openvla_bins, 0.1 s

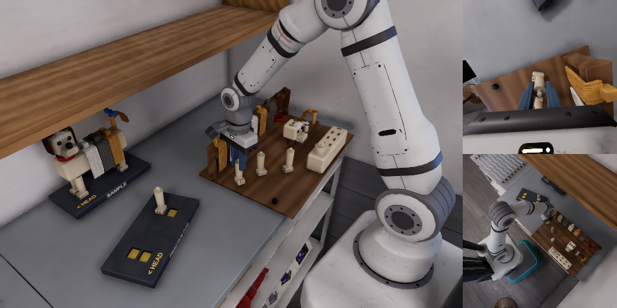R 22 29 983, 2 80 60, -64 -45 62, 22. Base. Camera 699, -2 -80 -60

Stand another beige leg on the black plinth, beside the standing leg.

120 129 123 128 134 133 28 128 128 128
